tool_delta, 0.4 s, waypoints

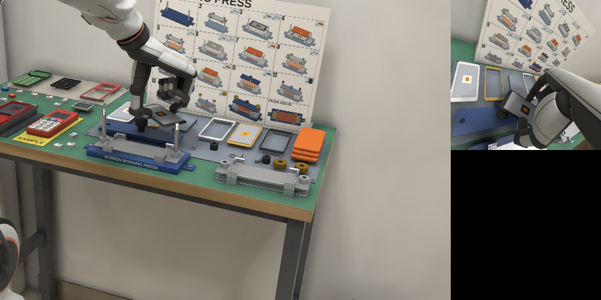R -99 459 1111, 2 100 0, 78 -1 62, 27, tips 23 33 157, 23 100 159, 9 63 89, -14 61 80, -31 60 73. Base. Camera 523, 4 43 90, 100 -9 0

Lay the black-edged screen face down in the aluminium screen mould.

R477454502502500458485t500505498i501495498m500500501r500500500l500500500 B500500500
